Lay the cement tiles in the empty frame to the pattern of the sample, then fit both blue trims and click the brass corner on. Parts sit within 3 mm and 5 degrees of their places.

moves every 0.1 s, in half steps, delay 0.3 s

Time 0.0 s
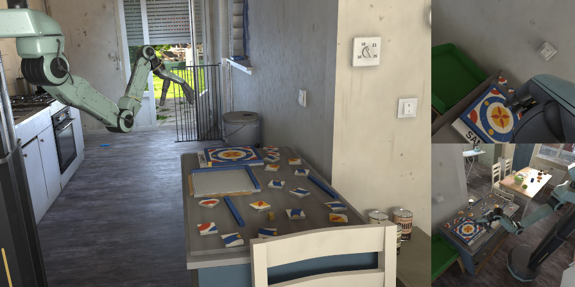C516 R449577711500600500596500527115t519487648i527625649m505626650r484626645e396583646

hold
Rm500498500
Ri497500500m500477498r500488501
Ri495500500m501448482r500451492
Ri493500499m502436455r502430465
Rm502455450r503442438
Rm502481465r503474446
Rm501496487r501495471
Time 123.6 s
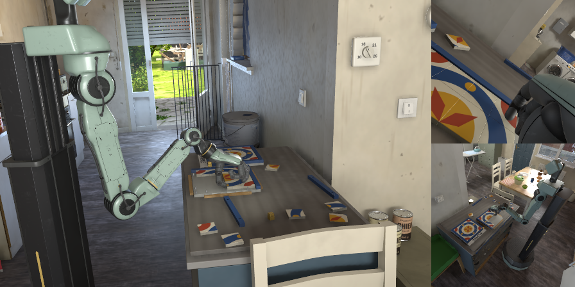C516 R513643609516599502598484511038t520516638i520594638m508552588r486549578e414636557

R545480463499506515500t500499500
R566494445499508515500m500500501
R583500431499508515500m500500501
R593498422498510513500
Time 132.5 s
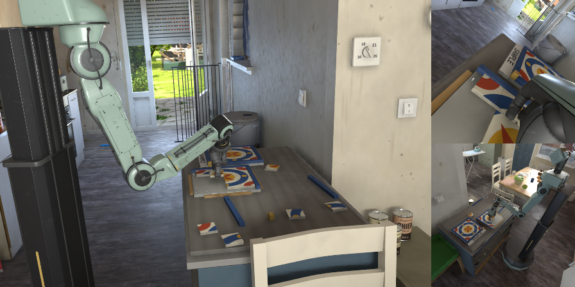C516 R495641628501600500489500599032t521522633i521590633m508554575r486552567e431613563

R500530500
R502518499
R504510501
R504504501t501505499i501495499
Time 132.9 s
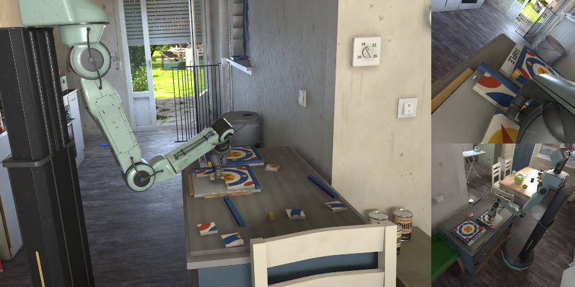C516 R495644629500600502489498599032t521522633i521590633m508554575r486552567e429613562

R504500501t500502500i500498500
R503496501t500500501i500500501
R500492500t499499502i500500501
R500492500503500501500t498499503i500501502
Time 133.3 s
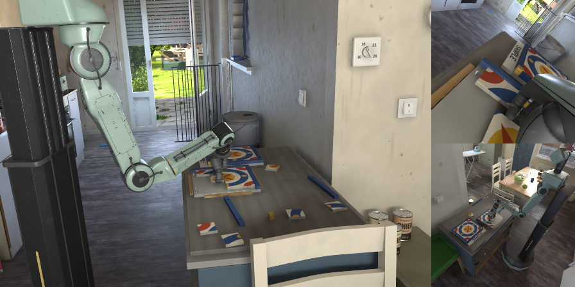C516 R495647629500600502489498599032t521522632i521591633m508554575r486552567e429613562

R497490497511500503500i499501503
R492490496520500502500t499499503i499502504
R494494502519500500500t500498502m500499503r500499502
R498498507513500502500i499501502m500498508r500499506
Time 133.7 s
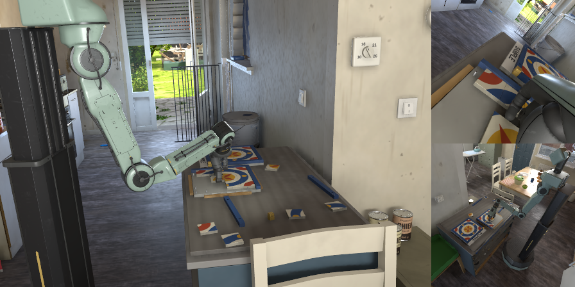C516 R496645629500600503490497599034t521520635i521592635m508554575r486552567e429613562

R497500518m500498509r500499506
R498500528i500501500r500499506
R497500530r500499504
R497500524r500499502
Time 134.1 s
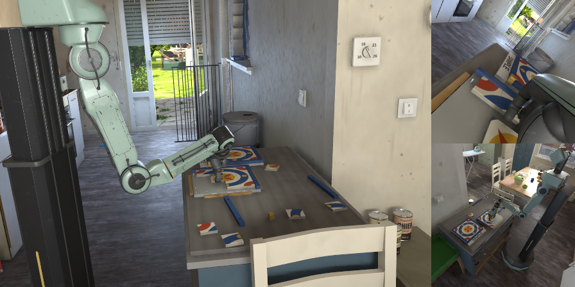C516 R494644630499599516490484598037t520518637i520594639m508553579r486551570e427614560

R497500518
R499500511
hold
Rt500501500
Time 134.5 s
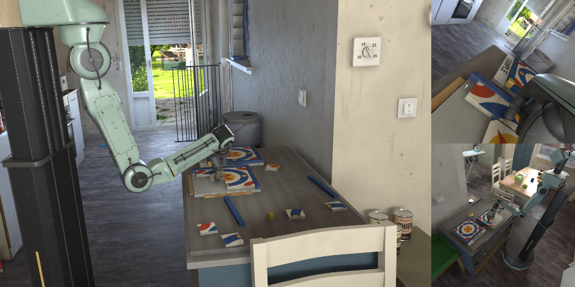C516 R494644635498599516490484598037t520517637i520595639m508552585r486549576e428613561

hold
hold
R499490498t499502500
R503476495
R513468502496502499500
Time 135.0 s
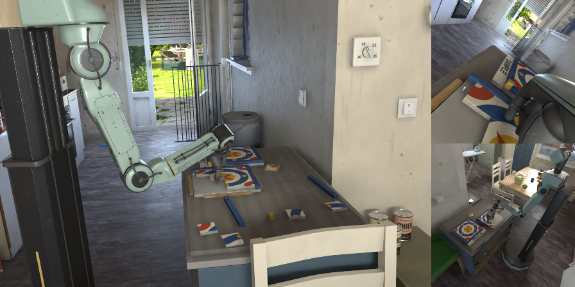C516 R494644636498599516490484598038t520516638i520595639m508552585r486549576e428613562

R527468512489506497500m500500502r500500501
R553480527485512499500t501500500m500500503r500499502
R575492539485516500500m500500503r500499503
R597498547485520500500m500500502
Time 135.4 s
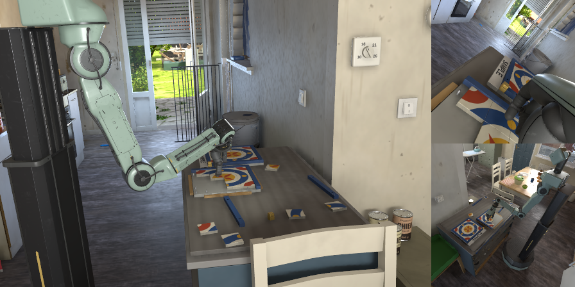C516 R496638637499599514491486599036t519518638i520595639m508552585r486549576e430613563

R609500553487524500500m500500502
R614498554491524499500
R613498552497524497500r500500501
R606498548501524497500
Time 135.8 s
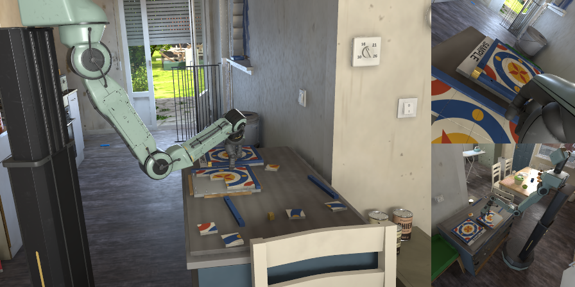C516 R514637645499600502504498600037t520518638i520595639m508552588r486548579e444607572

R598500544501522497500
R586504540501520496500
R569510532503516495500
R559514527503514497500
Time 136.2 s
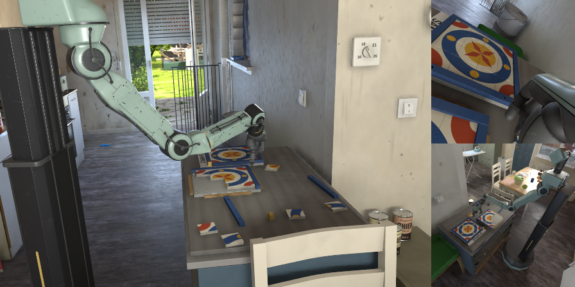C516 R538637656498600499521501598037t520518638i520595639m508552590r486548580e461594582

R549516522501512497500
R538516515501508497500
R522514510501504497500
hold
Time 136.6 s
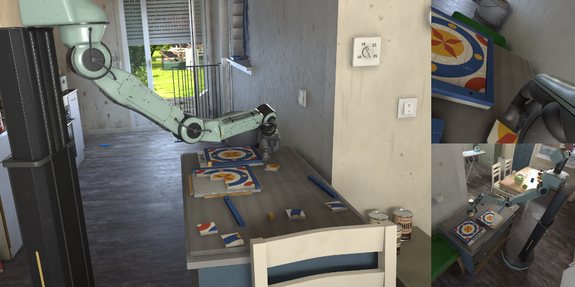C516 R553639663499600499533501595037t520518638i520595639m508552590r486548580e472581589

hold
R499502498
R502520499
R502538499502502499500
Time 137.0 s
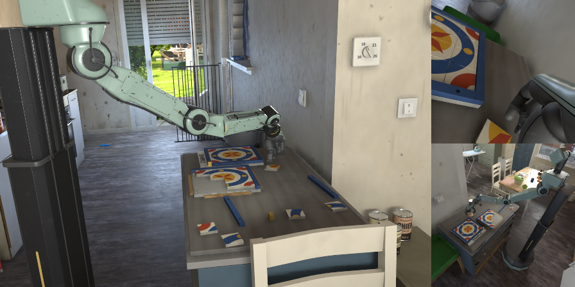C516 R557641665500600500535500594037t520518638i520595639m508552590r486548580e477574592

R502536499
R499526498t500501497i500498497
R500516500t502504491i502495491
R499514498t502508492i502492493
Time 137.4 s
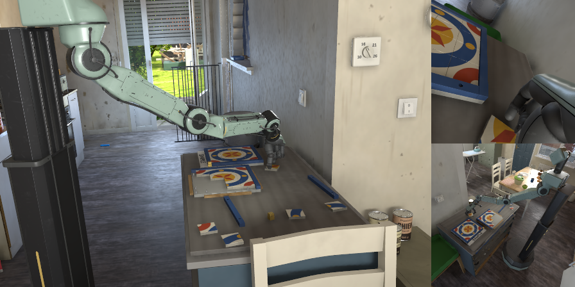C516 R557647665500600500536500593037t520518638i520595639m508552590r486548580e477574592

R500512500t502510495i501496498
R500508500t499501503i500499502m500500499r500500499
Rt498502503i500496501m500500497r500500497
Rt499505502i501492500m500500496r500500496
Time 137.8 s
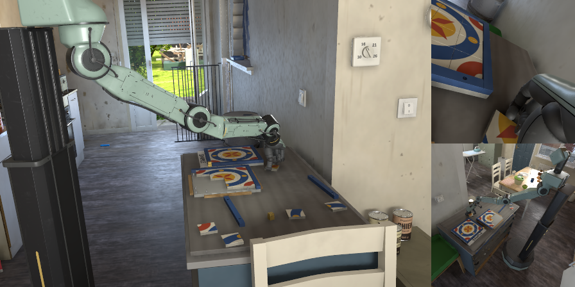C516 R557650664500600501536499593030t522522630i522591631m508552590r486548580e478572592

R500510500t499506500i501492499m500500496r500500496
Rt500507498i501493497m500500496r500500496
R499510498500498500500m500500496r500500497
Rm500500496r500501497
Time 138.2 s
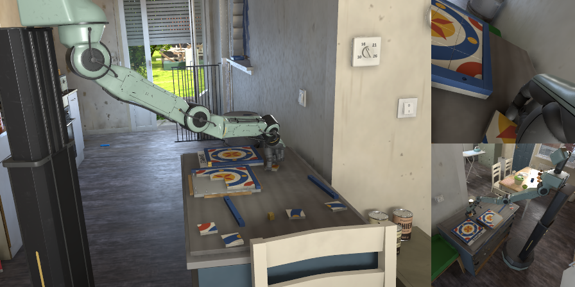C516 R557650665501600501536499593031t522521633i521590634m508552586r486548577e478572593

Rm500500496r500501497
R499504498
R499490498m500500496r500501497
R497474499
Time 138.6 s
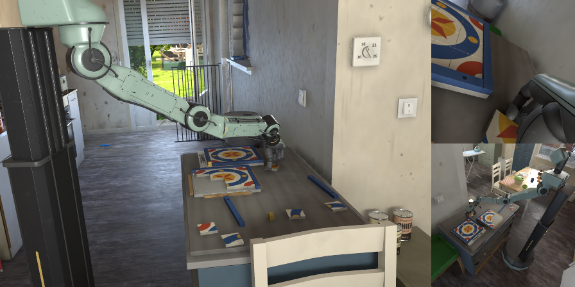C516 R557650665501600501536499593031t522521631i521590632m508552581r486549572e478571593

R489456493500498500500
R478450484500496500500m500502499r500501498
R466458471500492500500
R457468463498490501500
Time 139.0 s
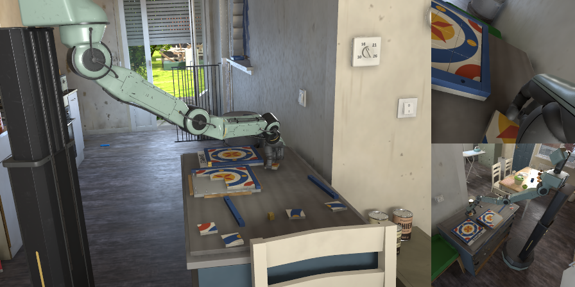C516 R557646664501600501535499594031t521521632i522590632m508552577r486550569e477574592

R451476457499488503500
R439486446499486503500
R425496438499484503500
R415500431499480503500
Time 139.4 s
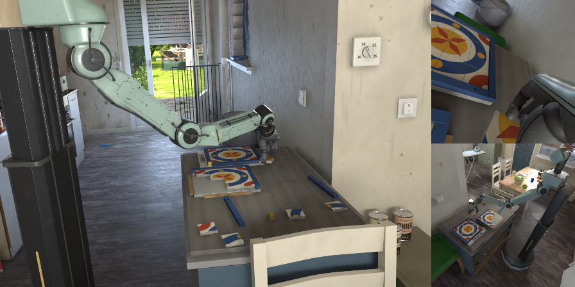C516 R549638658501600500530499596032t521521632i522590632m508554576r486551567e470585587

R411500426499478503500
R410502422499480503500
R408502422499480503500
R408502422499478503500
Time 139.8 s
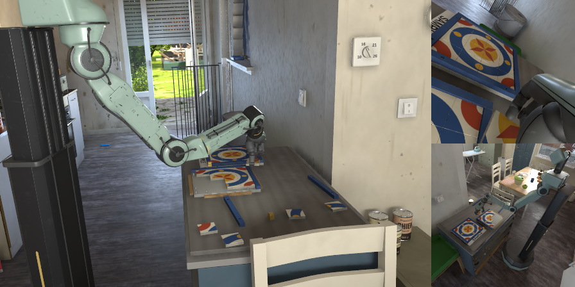C516 R532636644501600500517499599032t521521632i522590632m508554576r486551567e458598577

R408502424499478503500
R417508430497480503500
R426516440497482503500
R445520454499486503500
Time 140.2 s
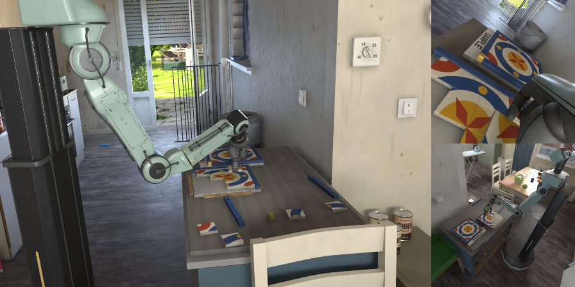C516 R512636627502600501502499600032t521521632i522590632m508554576r486551567e443608567

R466518471499492503500
R485512486499496503500
hold
R500502500499500503500
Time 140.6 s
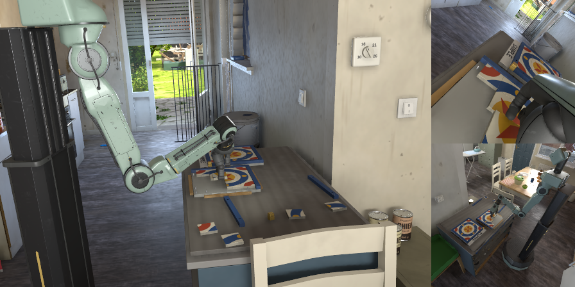C516 R498639616502600501490500600032t521521632i522590632m508554576r486551567e430613560

hold
hold
R498512501503502501500
R498526501504504501500
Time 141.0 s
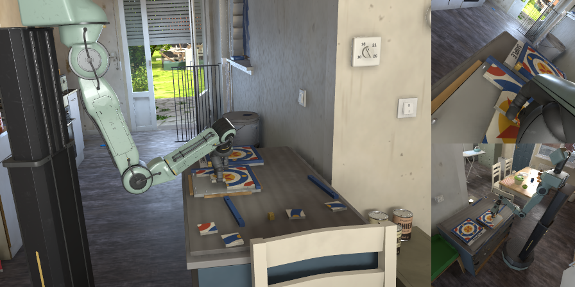C516 R496641615500600500489500599032t521521632i522590632m508554576r486551567e429614559

R499528498
R502520499502500499500
R503512501
R504506501t500506499i500495499r500501500
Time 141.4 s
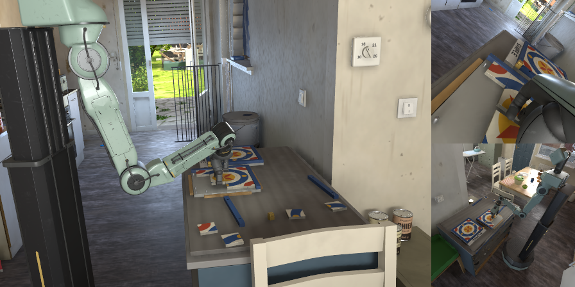C516 R496644615500600502491498600032t521521632i522590632m508554576r486551567e427614558

R504500499t500503500i500498500
R502496499t500500501i500500501r500499500
R500492500t500499501i500500501r500499500
R500490500502500499500t499499502i500500502
